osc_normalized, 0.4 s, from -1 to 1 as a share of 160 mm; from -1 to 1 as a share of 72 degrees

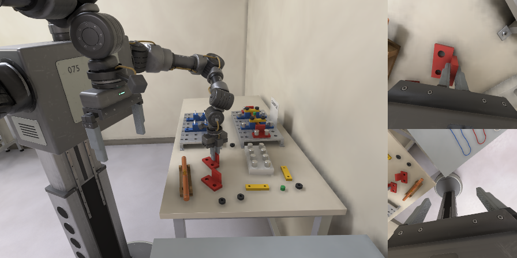R 352 -159 389, 0 0 -100, 0 -100 0, 110. L 361 366 30, 0 0 -100, 60 80 0, 12. Camera 680 -471 611, -40 81 -43, 90 42 -6

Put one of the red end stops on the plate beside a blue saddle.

[0.000, 0.000, 0.000, 0.000, 0.000, 0.000, -1.00, -0.035, 0.247, 0.418, 0.000, -0.001, -0.137, 1.00]
